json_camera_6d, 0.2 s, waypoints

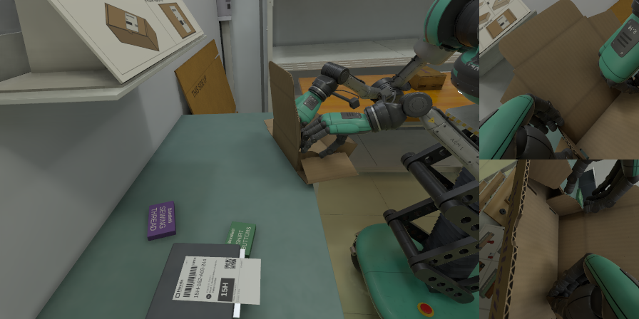R 157 -79 808, -44 59 68, -46 50 -73, 0, tips 11 39 124, 22 52 126, 4 51 125, -12 51 120, -28 48 109. L 189 -26 641, -38 71 59, 90 43 6, 34, tips 14 -25 124, 21 -75 125, 4 -74 125, -12 -77 121, -27 -80 110. Base. Camera 1201, -7 -84 -54
{"right": {"position": [0.157, -0.079, 0.808], "rotation": [0.767, 0.640, -0.053, -0.464, 0.495, -0.735], "gripper": 0.000, "thumb": [0.011, 0.039, 0.124], "index": [0.022, 0.052, 0.126], "middle": [0.004, 0.051, 0.125], "ring": [-0.012, 0.051, 0.120], "little": [-0.028, 0.048, 0.109]}, "left": {"position": [0.189, -0.026, 0.641], "rotation": [0.208, -0.554, 0.806, 0.901, 0.429, 0.062], "gripper": 0.034, "thumb": [0.014, -0.025, 0.124], "index": [0.021, -0.075, 0.125], "middle": [0.004, -0.074, 0.125], "ring": [-0.012, -0.077, 0.121], "little": [-0.027, -0.080, 0.110]}, "base": [0.000, 0.000, 0.000]}

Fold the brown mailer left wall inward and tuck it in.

{"right": {"position": [0.159, -0.065, 0.815], "rotation": [0.783, 0.619, -0.060, -0.457, 0.507, -0.730], "gripper": 0.000, "thumb": [0.021, 0.074, 0.105], "index": [0.019, 0.031, 0.115], "middle": [0.005, 0.041, 0.120], "ring": [-0.012, 0.050, 0.119], "little": [-0.027, 0.048, 0.109]}, "left": {"position": [0.186, -0.020, 0.647], "rotation": [0.203, -0.545, 0.813, 0.927, 0.374, 0.019], "gripper": 0.042, "thumb": [0.015, -0.018, 0.124], "index": [0.021, -0.075, 0.126], "middle": [0.004, -0.076, 0.125], "ring": [-0.013, -0.076, 0.121], "little": [-0.027, -0.078, 0.110]}, "base": [0.000, 0.000, 0.000]}
